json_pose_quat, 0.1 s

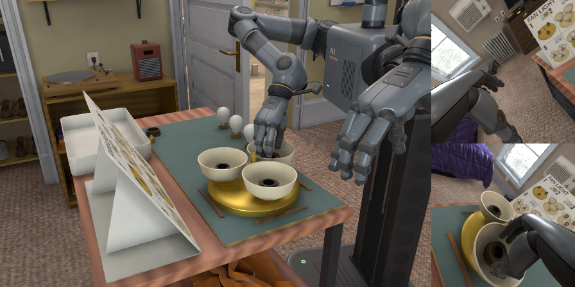R 376 150 98, 4 3 -100, 68 73 5, 52, tips 16 12 124, 27 81 125, 6 81 125, -13 41 66. L 352 571 277, 0 0 -100, -94 -35 0, 96, tips 17 13 122, 29 -106 123, 6 -107 125, -18 -107 121. Camera 630 1012 518, -11 -90 -41, -99 13 -3
{"right": {"position": [0.376, 0.150, 0.098], "rotation": [0.011, 0.367, 0.930, 0.021], "gripper": 0.052, "thumb": [0.016, 0.012, 0.124], "index": [0.027, 0.081, 0.125], "middle": [0.006, 0.081, 0.125], "ring": [-0.013, 0.041, 0.066]}, "left": {"position": [0.352, 0.571, 0.277], "rotation": [0.003, 0.822, -0.569, 0.000], "gripper": 0.096, "thumb": [0.017, 0.013, 0.122], "index": [0.029, -0.106, 0.123], "middle": [0.006, -0.107, 0.125], "ring": [-0.018, -0.107, 0.121]}}

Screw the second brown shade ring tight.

{"right": {"position": [0.376, 0.150, 0.097], "rotation": [0.005, 0.174, 0.984, 0.026]}, "left": {"position": [0.351, 0.572, 0.277]}}
